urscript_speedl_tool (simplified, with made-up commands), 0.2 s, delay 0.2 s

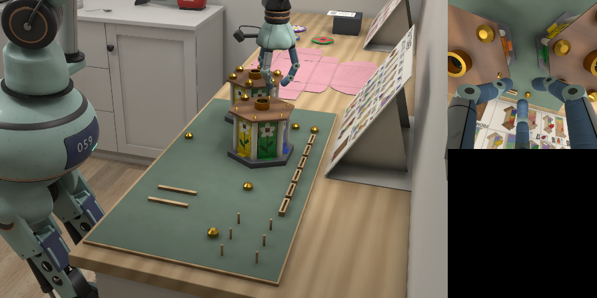R 125 471 1264, 0 100 0, 48 0 88, 32, tips 0 -24 146, 21 12 146, -21 12 147. Base. Camera 634, 0 46 89, 100 0 0

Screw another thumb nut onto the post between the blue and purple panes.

speedl(in_tool([-0.054, 0.048, 0.061, -0.02, -0.01, -1.57]), a=5)
rq_move(198)
set_thumb([0.000, 0.000, 0.000])
set_index([0.000, 0.000, 0.000])
set_middle([0.000, 0.000, 0.000])
set_base([0.000, 0.000, 0.00])
